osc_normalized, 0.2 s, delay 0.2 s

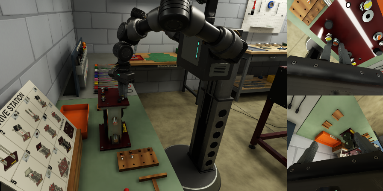R 455 -334 1122, 25 40 -88, -85 53 0, 100. L 559 177 1023, 0 0 -100, 57 -82 0, 20. Camera 667 950 1394, -24 -87 -43, -97 24 4

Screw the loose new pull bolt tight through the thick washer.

[0.000, 0.000, 0.000, 0.000, 0.000, 0.000, -0.81, 0.014, -0.002, 0.000, -0.001, -0.001, 0.689, 0.64]
